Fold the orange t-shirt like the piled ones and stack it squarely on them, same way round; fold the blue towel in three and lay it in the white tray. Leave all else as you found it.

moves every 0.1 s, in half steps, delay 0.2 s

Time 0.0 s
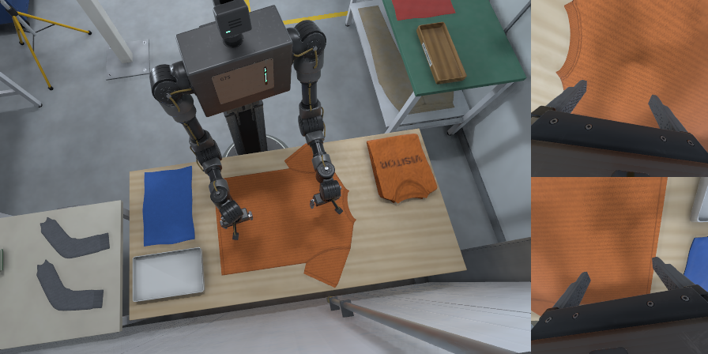C571 R457854315500600500405500467110e426814385 L556870341500600500405500468110e539812417

hold
R499500503 L499500503
L500500504500498500500
R497500508 L497500510500496500500
R494502513500502500496 L497498514500492500495
R490502519 L495496521500488500500
R488502524500502500496 L496496527500486500496
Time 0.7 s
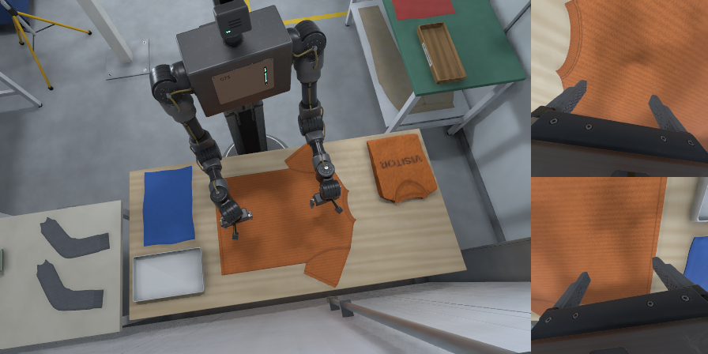C571 R456854316500600500405500467106e426814386 L556870343500600500406500466105e539813419

R485502529500502500500 L494496534500484500500
R483504534500502500496 L492496540500480500496
R480506538500504500500 L490496547500476500500
R478506543500504500495e496510546 L490496551500472500495
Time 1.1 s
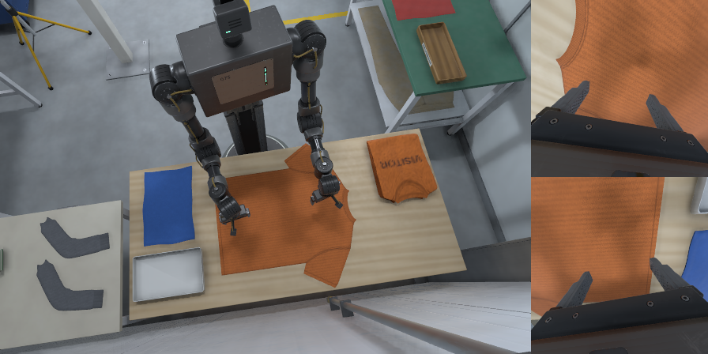C571 R454854321500600500405500469098e424816391 L555869348500600500410500456097e538815425

R477506545500504500500e498508550 L489494556500472500500
R476506548500504500496e494508552 L488494558500472500495
R476506548e487506550 L490494557500470500500
R476508548500504500495 L487496556500470500495
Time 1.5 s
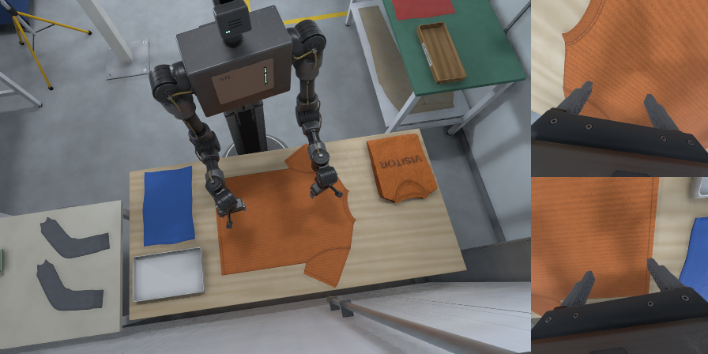C571 R450855329500600500404500471089e423818401 L553868358500600500420500441087e536818436

R476506548500504500500 L487494556502470499500
R474508549501504502496 L488496558503470501495
R476506548501504502500 L490494557501470502500
R476506548500504500495 L488496558500470500496
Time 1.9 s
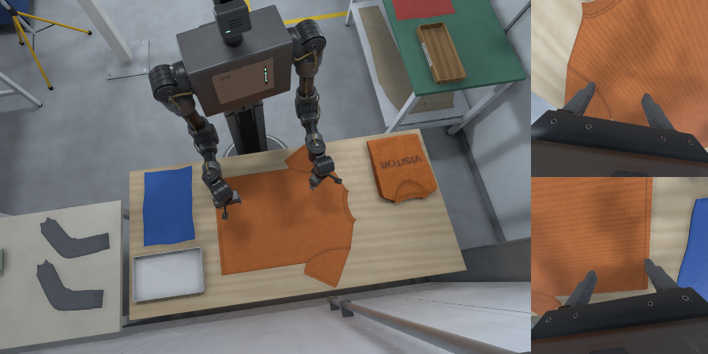C571 R445857339500600500403500474080e420819411 L551867370500600500434500425077e536819447

R476506548500504500500 L490494557500472500500
R476506548500504500496 L490494557500472500495
R476506548500504500500 L488494558500470500500
R476508548500504500496 L487496556502470499495
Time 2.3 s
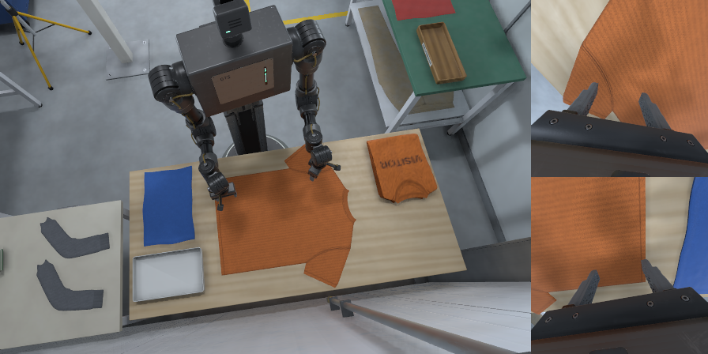C571 R440858349500600500403500477071e416819421 L549866381500600499450499413068e536819459

R476508548500504500500 L487494556500470500500
R476506548500504500495 L489494556500472500495
R476506548502504499500 L490494557501472502500
R476506548502504499496 L490496557501470502495
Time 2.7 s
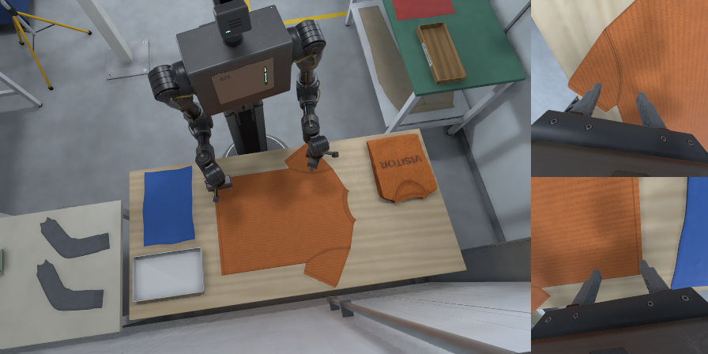C571 R435859358500600499402500479062e412817432 L546865392500600499469500405058e538818470

R476506548500504500500e488486552 L488494558500470500500
R477506545500504500496e485484551 L487494556502472499497
R477506545500504500500e484484547 L490494553502474499500
R479506540500504500500e485484544 L491496549500474500497
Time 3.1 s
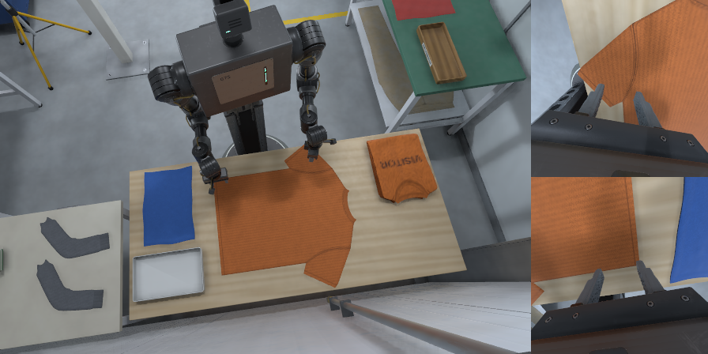C571 R430860367500600500402500482054e410814442 L544863404500600500489500401050e539815481

R481504535501504502500e486484537 L492496541500478500500
R484504530500504500496e489486532 L493496537500480500500
R487504527e489488528 L494498530500484500500
R491504521e492490523 L494498524500488500500
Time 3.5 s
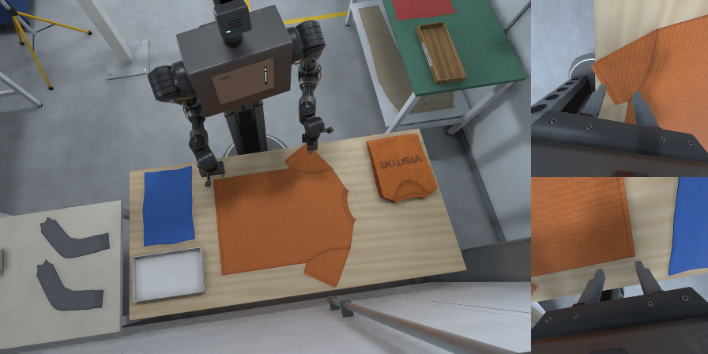C571 R426861375500600500401500485050e407811450 L542862413500600500505500400047e540812490

R494502513e495492515 L496498517500492500500
R495502508e497496508 L497500510500494500497
Re498498505 L498500505
hold
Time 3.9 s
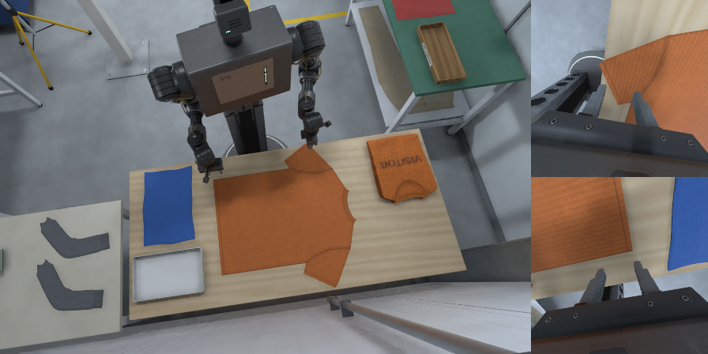C571 R424862379500600500401500486050e406810454 L541862417500600500513500401047e541810494

hold
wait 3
L500502500
R500508500e500508500 L500510500e497510499
R500522500e500524500 L500522500e497524499
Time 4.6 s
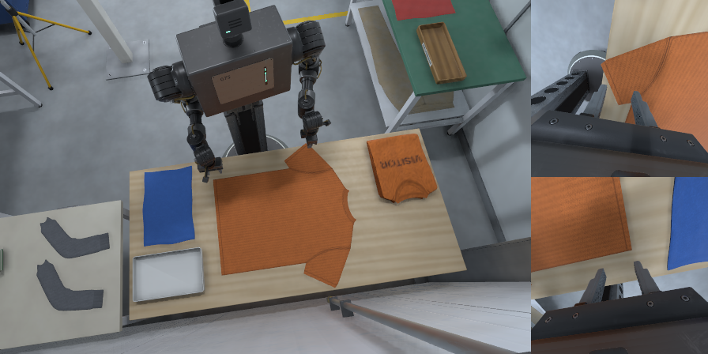C571 R424862379500600500401500486050e406809454 L541862418500600500514500401044e541810494

R500538500e500540500 L500538500e499540498
R500550500e497546499 L500550500e497548499
R500558500e495548498 L500558500e493548498
R500558500e495548498 L500556500e493548498
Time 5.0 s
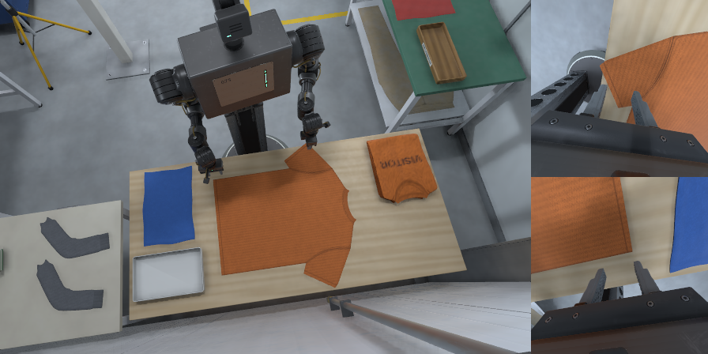C571 R424869379500600500401500486050e405816454 L541869418500600500514500401044e540816494

R500550500e499548498 L500550500e497548499
R500546500e500546500 L500546500e502548499
R501546502e500546500 L502546499e502546499
R501544502e500546500 L502544499e502546499
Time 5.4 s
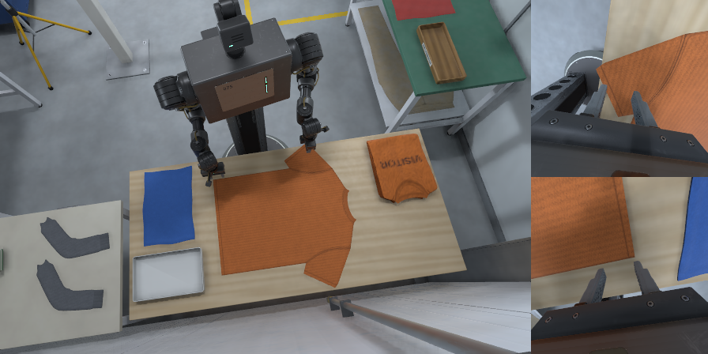C571 R424880379500600500401500486050e405825454 L541880418500600500514500401044e539826494

R500544500e502546499 L500544500e502546499
R500542500e504546499 L500542500e502546499
R500534500e509546501 L500534500e508546499
R500518500e507530502 L500518500e508530499
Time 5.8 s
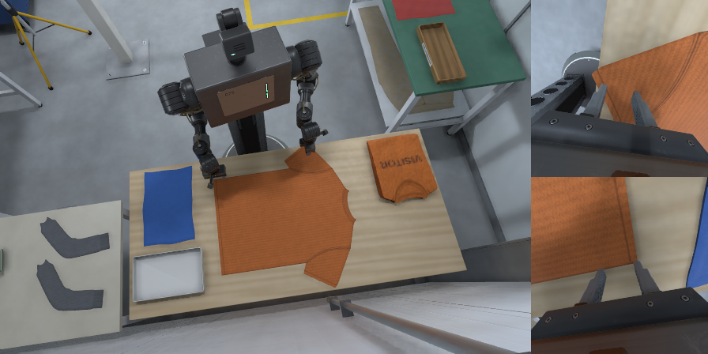C571 R424888379500600500401500486050e405834454 L541889418500600500514500401044e539835494

Re504512500
hold
hold
hold
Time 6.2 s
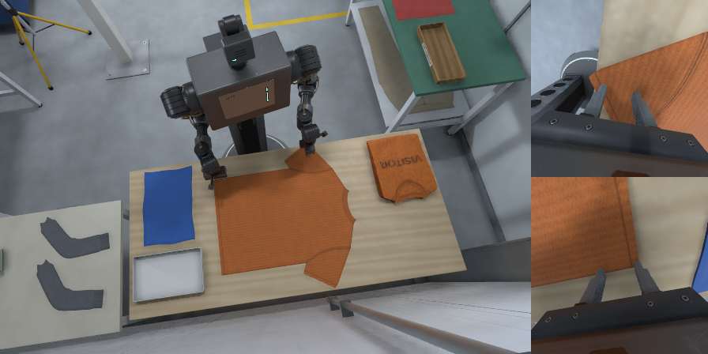C571 R424891379500600500401500486050e406838454 L541891418500600500514500401044e541839494

hold
R500502500 L500502500
R500504500 L500504500
R500508500 L500508500
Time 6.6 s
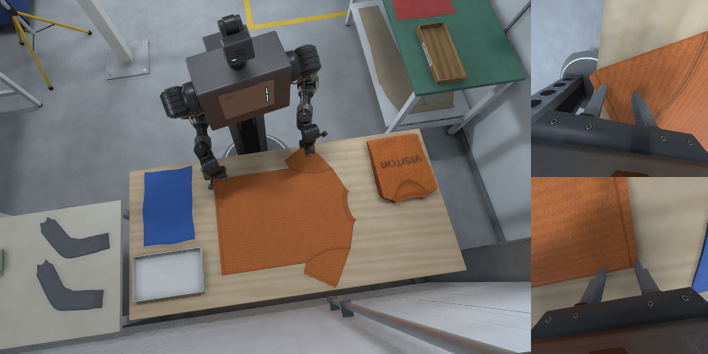C571 R424891379500600500401500486050e406838454 L541891418500600500514500401044e540839494

R500510500 L501510502
R500510500 L501510502
R500510500 L502510499
R500510500 L502510499
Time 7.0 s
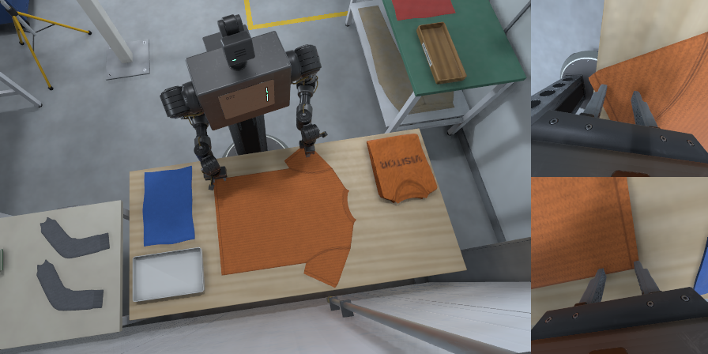C571 R424892379500600500401500486050e405838454 L541892418500600500514500401044e539839495

R499510498 L502510499
R499510498 L501510502
R499510498 L501510502
R500510500 L501510502
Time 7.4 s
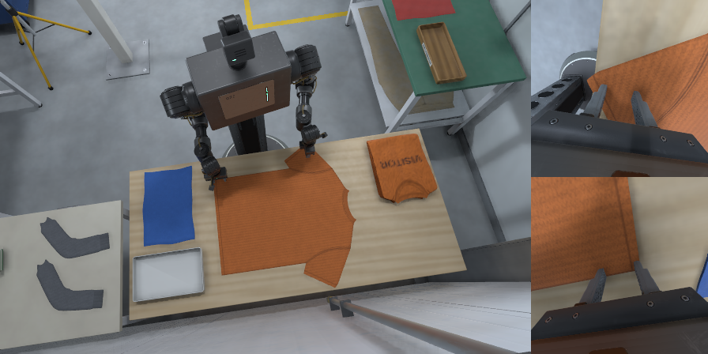C571 R424894379500600500401500486050e404838453 L542894418500600500514500401044e537839494

R500508500 L500510500
R500508500 L500510500
R502510499 L502510499
R501510497 L503510501
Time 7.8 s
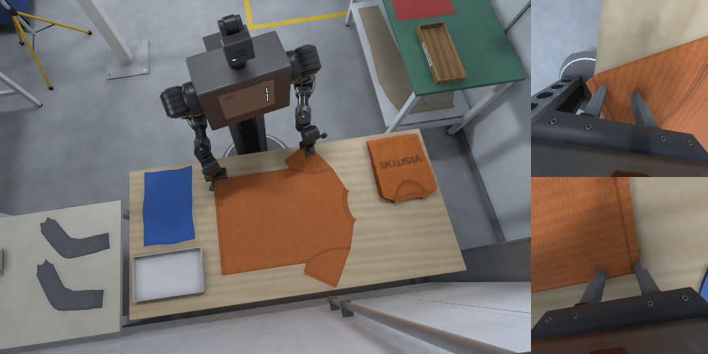C571 R424896379500600500401500486050e402839453 L542896418500600500514500401044e536839494

R500498500 L500500500
hold
hold
hold
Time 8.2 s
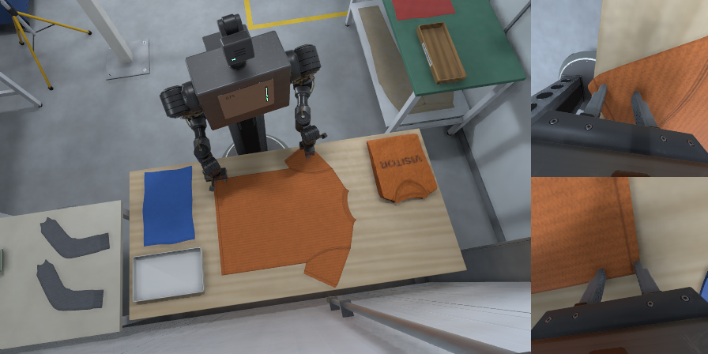C571 R424896379500600500401500486050e402839453 L542896418500600500514500401044e536839494

hold
hold
hold
hold
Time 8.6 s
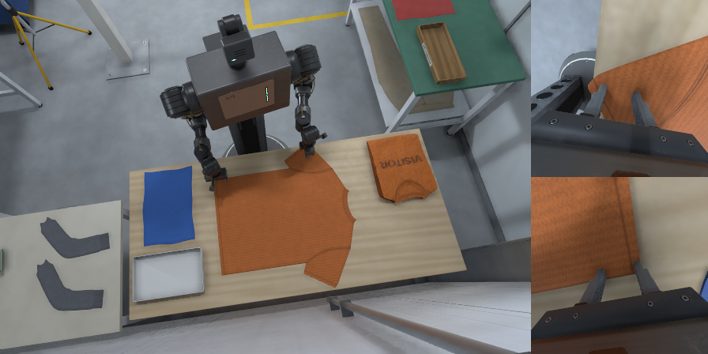C571 R424896379500600500401500486050e402839453 L542896418500600500514500401044e536839494

R500502500 L500502500
R500504500 L500504500
R500506500
R500506500
hold
R500504500500502500495 L502504499500500500496
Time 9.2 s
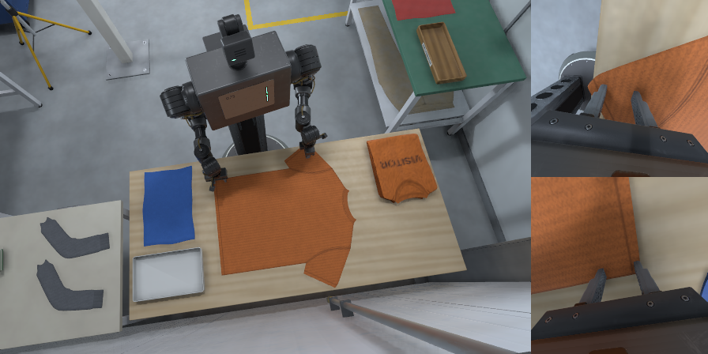C571 R424897379500600500401500486050e402839452 L542897418500600500514500401044e535839494

R503504501 L501504497
R504504500500500500490 L500504496500500500493
R507506502 L500504496
R507506502502500499494 L502504495500500500495
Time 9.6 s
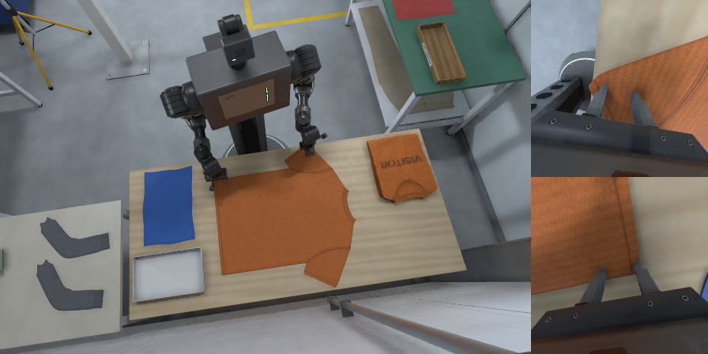C571 R424897379500600499401500486041e400839452 L542897418500600500514500401036e535839494

R509504501 L502504493
R507504502502500499495 L502504493500500500496
R507506502 L502504493
R507504502500500500495 L502504493500500500495
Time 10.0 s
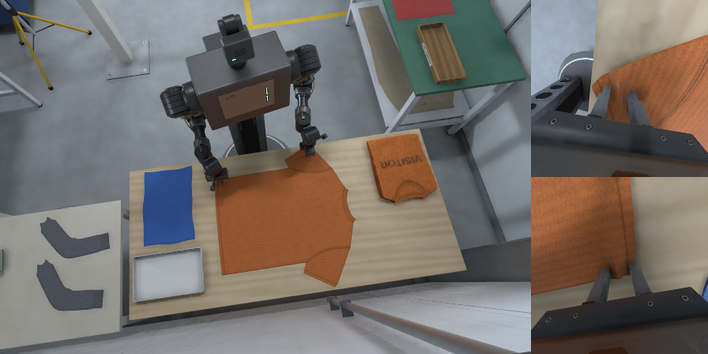C571 R426897379500600500401500486030e400839451 L542897417500600500514500401028e535840493

R509504501 L502504493
R506506500500500500495 L502504493500500500495
R506506500 L502504493
R507504502502500499494 L500504494500500500496
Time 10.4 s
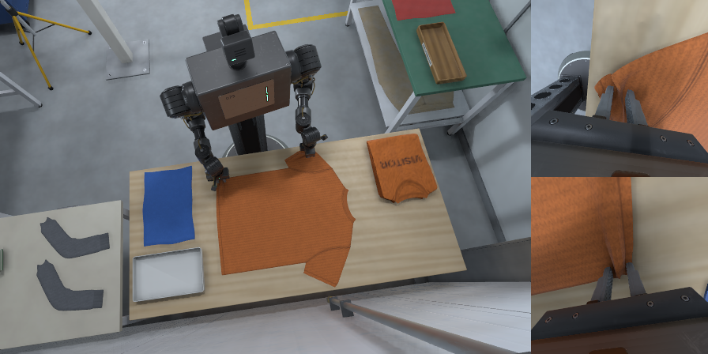C571 R427897379500600499401499486021e398839450 L542897416500600500514500401018e535840492

R509504501 L502504493
R509506501502500499495 L502504493500500500495
R509506501 L502504493
R507504502500500500496 L500504494500500500497
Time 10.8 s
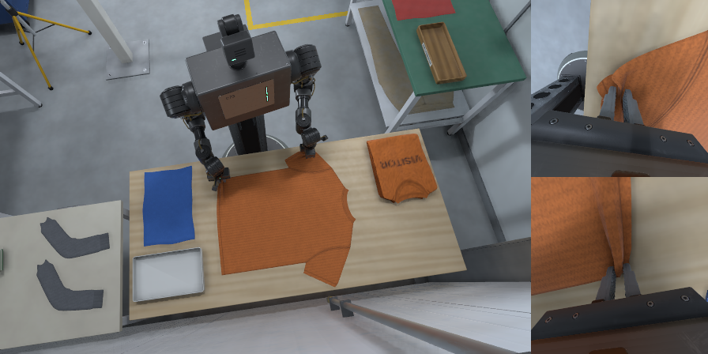C571 R428897379500600500401500486011e398839450 L542897415500600500514500401010e536841491

R507504502 L502504493
R507504502 L502504493
R507506502 L502504493
R506506500 L502504493
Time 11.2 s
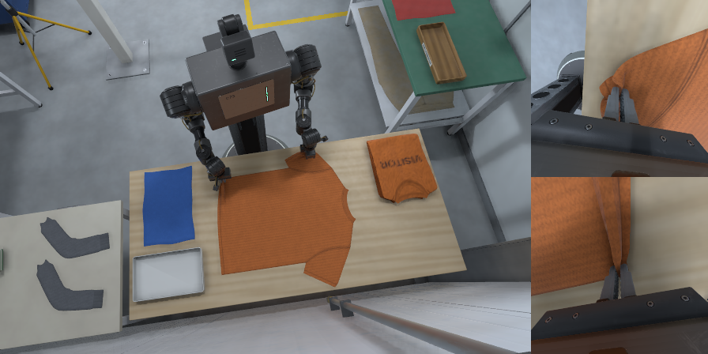C571 R429897380499600500401499486006e397840449 L542897414500600500514500401005e536841490

R504504500
hold
hold
L499506498
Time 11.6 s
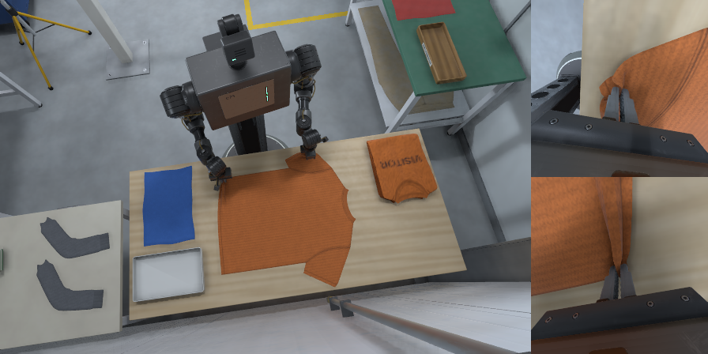C571 R430897380499600500401499486006e397840449 L543897413500600500514500401005e536841489

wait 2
R502504499 L499504498
L500500496
R501500497 L500496494
R502496495499500498500 L501490491497500499500
R502492493497500499500 L502484489496500500500
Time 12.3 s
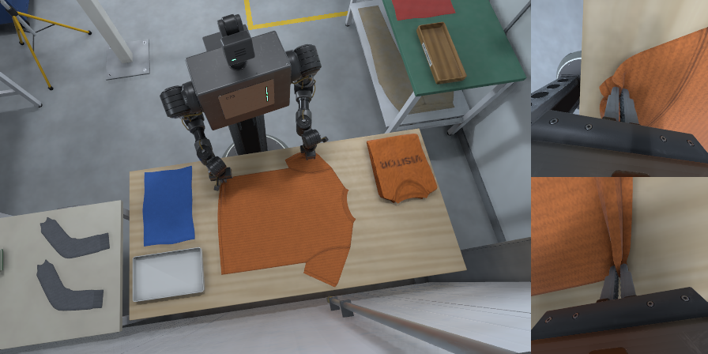C571 R430897380499600500401499486006e397840449 L543896413500600500514500401005e537841489

R502488493497500499495 L501478487496500500500
R501484491497500499500 L502472482496500500500
R502482489496500500500 L502468478493500498500
R503480486 L504466473
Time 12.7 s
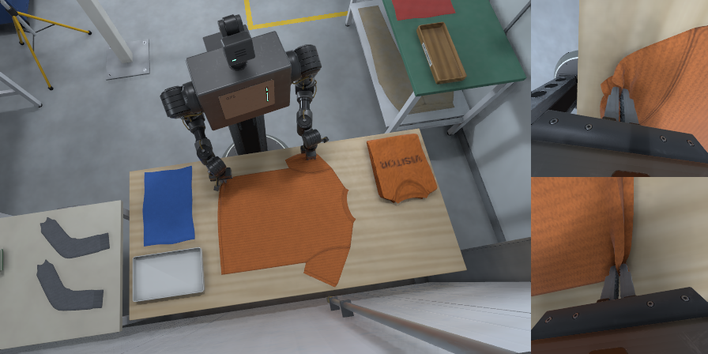C571 R430895378500600498401500486003e399840449 L543893411500600497514497401005e539842488

R502478484496500500500 L505464468494500500500
R501478480496500500500 L505464464494500500500
R503480480496500500500 L505464462494500500500
R504480477496500500500 L505464457493500498500
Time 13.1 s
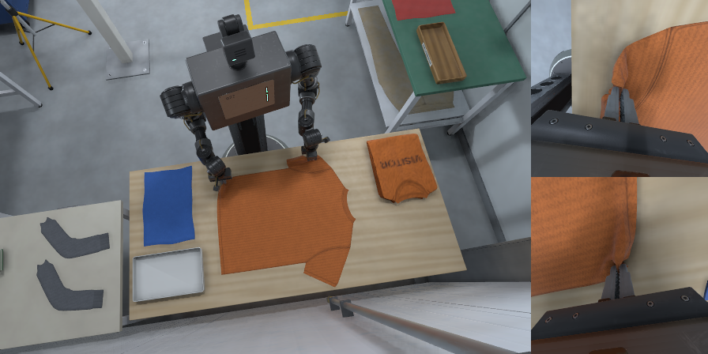C571 R431891376501600496401500486003e400841448 L544886405501600493514493401005e542843484

R504480477496500500500 L507468457
R503482475496500500500 L506472455496500500500
R503484473496500500500 L507474452496500500500
R503486473496500500500 L507474450496500500500
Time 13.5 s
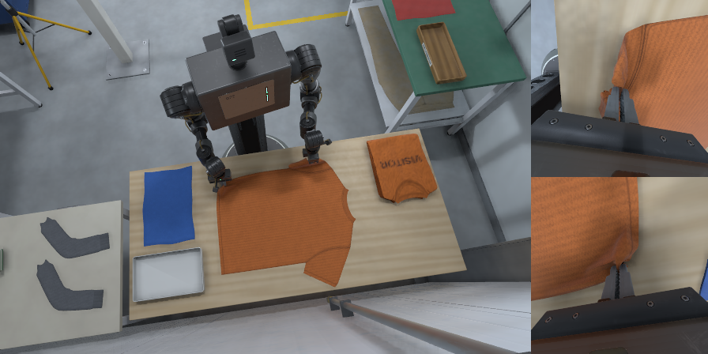C571 R431887371501600493401500486003e402842445 L545879397502599489514489402005e545845476

R503488473496500500500 L508478448496500500500
R504488473496500500500 L508482448496500500500
R504490471 L508484448
R504492471498500501500 L507488446497500499500
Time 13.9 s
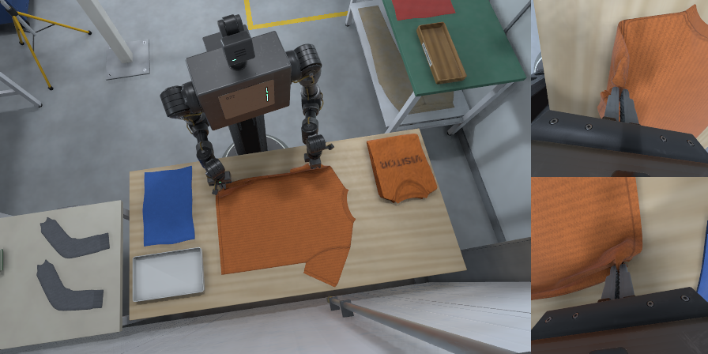C571 R432884366502599490401500486003e404843441 L546875387502599486514486402005e546846465

R504494471498500501500 L507492446
R504496471 L507494446
R504498471 L507496446501500502500
R504500471 L507500446503500501500
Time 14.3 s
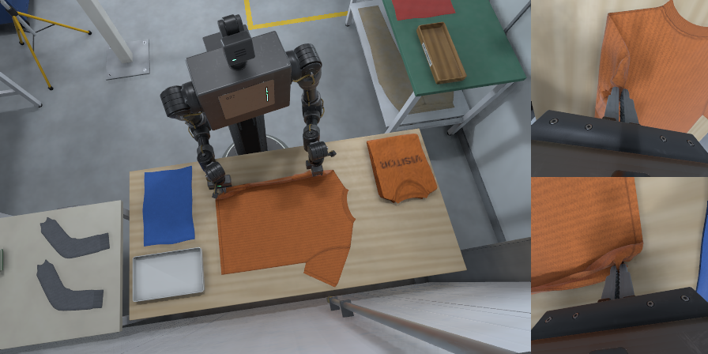C571 R433882360501599488401500486003e406845436 L548872376502599485514485402005e546847454

R504502471502500499500 L507504446504500500500
R504504473 L508508448506500500500
R504504473503500501500 L509512450507500502500
R503506473503500501500 L507514450509500501500
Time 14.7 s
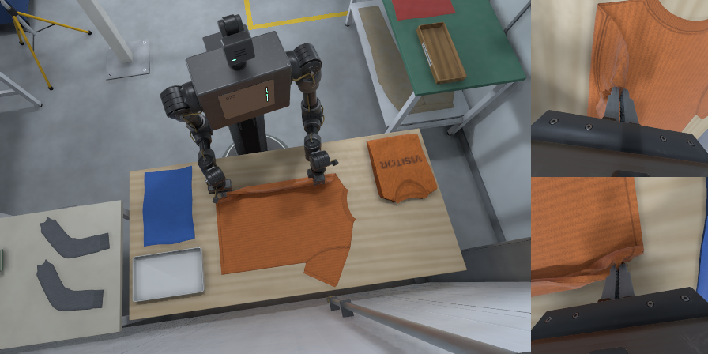C571 R433883354502599489401500486003e409846431 L549873365502599487514487402005e545847442

R503508473503500501500 L505516451509500501500
R503512475503500501500 L505518453509500501500
R503512475503500501500 L507522457510500503500
R502512478504500500500 L508524459511500502500
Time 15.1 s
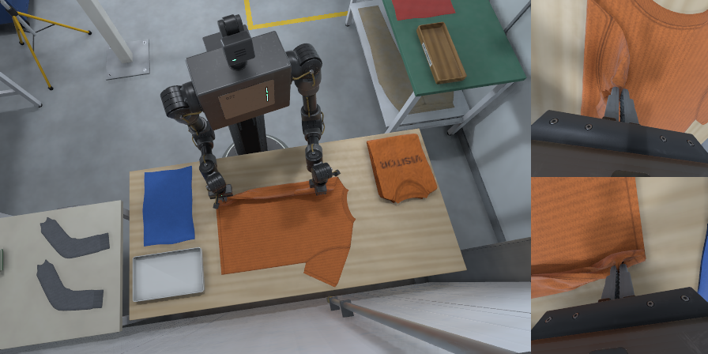C571 R434884349501600491401500486003e411847425 L550876356501600494514493401005e544845431

R503512480504500500500 L506524459513500501500
R503514480504500500500 L506526461513500501500
R504516481504500500500 L503528464515500501500
R502516484504500500500 L504528471516500502500
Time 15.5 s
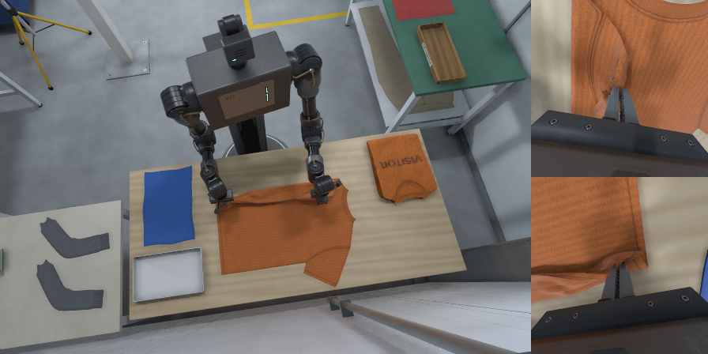C571 R435887345501600494401500486003e412848420 L552881347500600502514502401005e543841419

R501514487504500500500 L503526475516500502500
R500512489504500500500 L503522480513500501500
R501510491504500500500 L502518484511500500500
R502508493 L502516489509500501500
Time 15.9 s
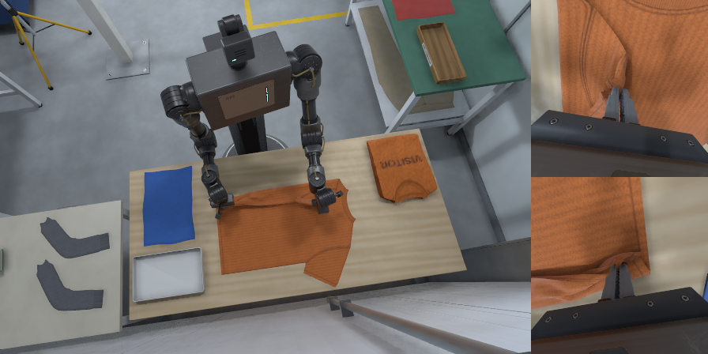C571 R435890342500600497401500486003e414848416 L552886342498599513514514402005e542837409

R500506496503500501500 L501512491507500502500
R499506498 L500508496505500502500
L500504496503500501500
hold
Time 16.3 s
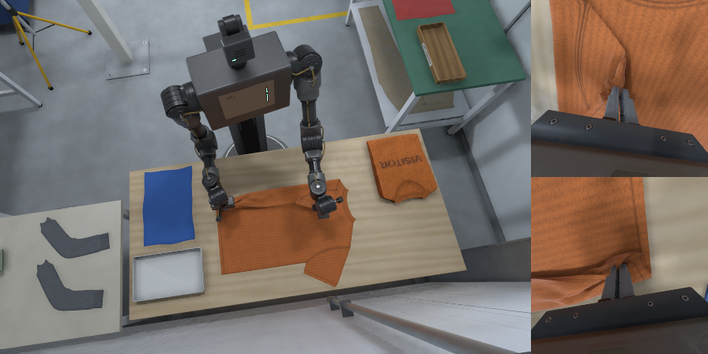C571 R435891340500600499401500486003e414848414 L553889339497598520514520403005e542834404

hold
hold
R500500500502500499500
hold
hold
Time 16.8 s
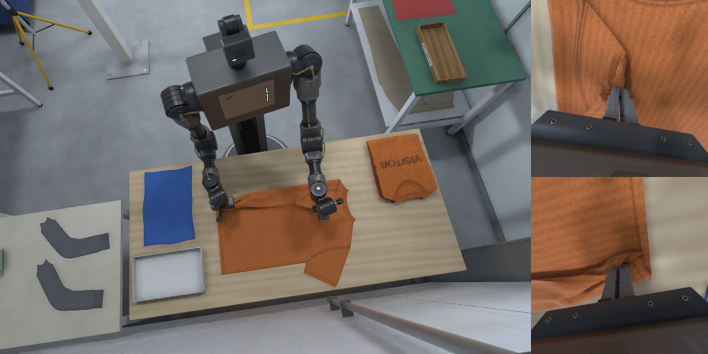C571 R435892340500600499401500486003e414848414 L553890339497598520514521403005e542833404

L501500497
L502502495
R499500498 L502502489
L501502485
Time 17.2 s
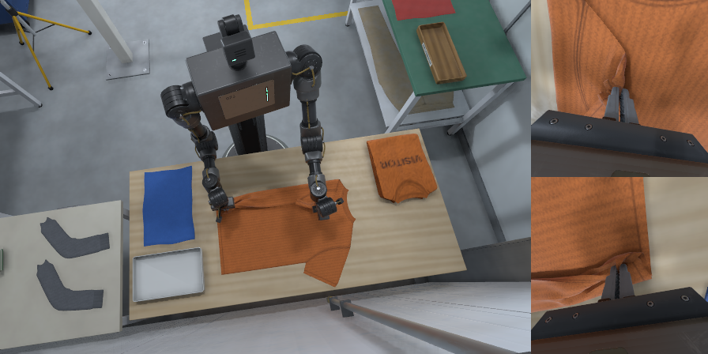C571 R435892340500600500401500486003e415848414 L553890339497598520514521403005e542833403

R499500498 L502502482
R499500498 L502504482
L502504482
R499500498 L502502482
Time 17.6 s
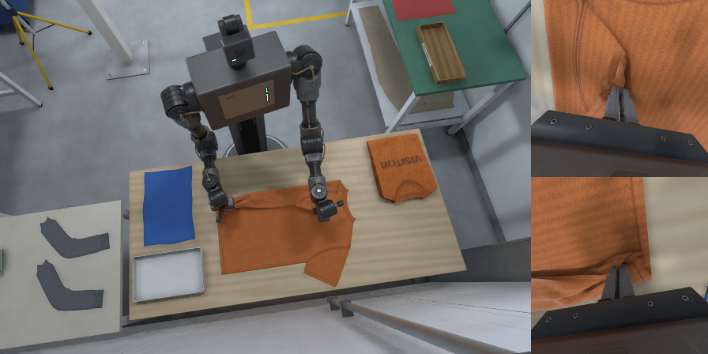C571 R435892340500600500401500486003e415848413 L553891336497598520514521403005e541831400

L501502487
R499500498500500500510 L502502489500500500508
R497498497 L501500491
R493498498500500500516 L503498490500500500516
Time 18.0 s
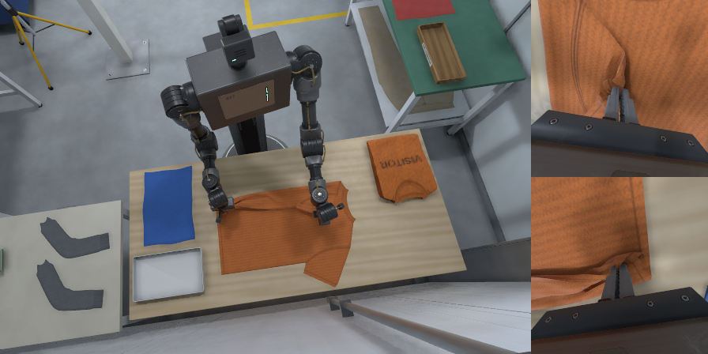C571 R435892340500600500401500486003e415848413 L554891333497598520514521403005e541828396

R491496499 L501498491
R489498500500500500508 L501496491500500500508
R489498500 L501496491
R489498500500500500508 L503496490500500500508
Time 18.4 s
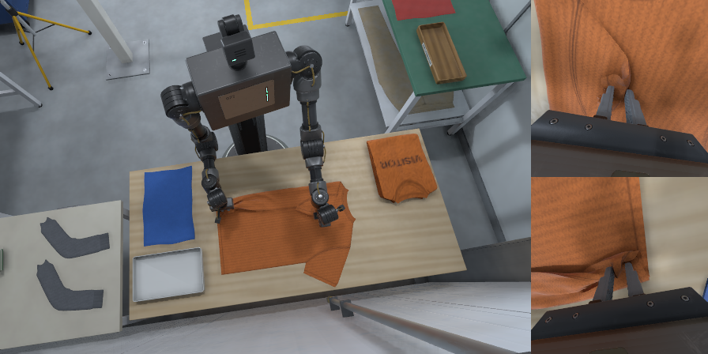C571 R434891339500600500401500486028e415848413 L554891331497598521514521403027e541827394

R491496499 L500498489
R490496497500500500508 L500498489500500500508
R490496497 L500498489
R490498497 L503496490
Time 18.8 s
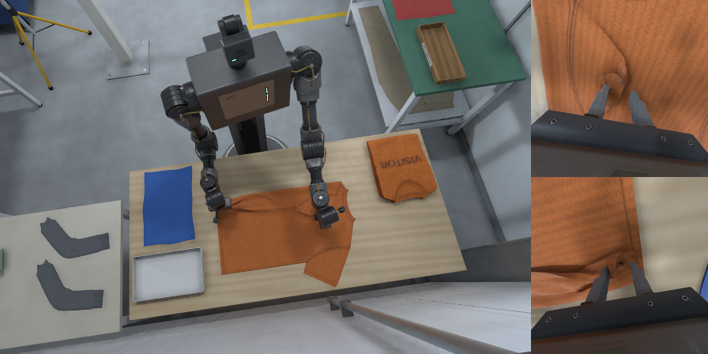C571 R432891339500600500401500486044e415848413 L554890329497598521514521403043e541825392

R494498500
hold
hold
hold
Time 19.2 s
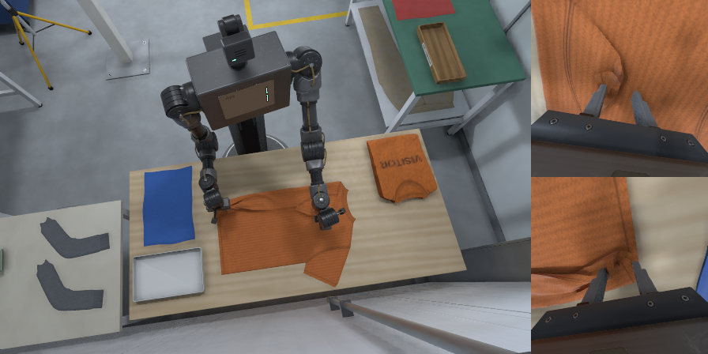C571 R430890339500600500401500486045e415848413 L554890327497598521514521403045e541824391

L499500503
L498498505497500499494
L496498512496500500500
R500500500 L495498519493500498490
L492496524493500498500
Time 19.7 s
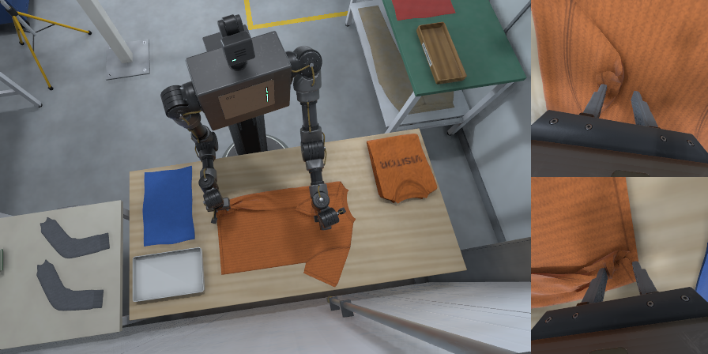C571 R430890339500600500401500486045e415848413 L554890328497598520514520403039e541826393

L489496528493500498493
L490498530491500499500
L491500531491500499493
L491502531489500498500
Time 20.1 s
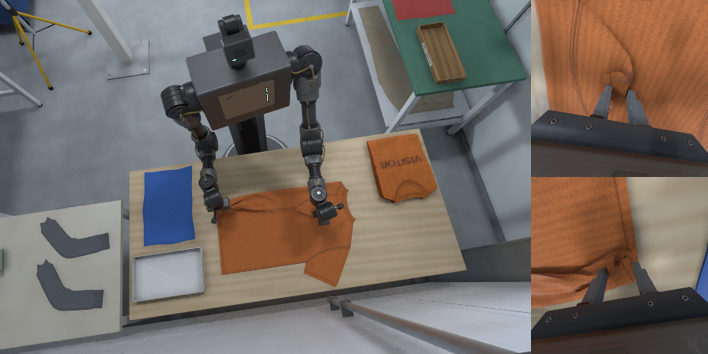C571 R430890339500600500401500486045e415848413 L552889333498599515514515402026e541832402

L491502531489500498493
L491504531487500499500
L491506531487500499496
L490508530491500499500
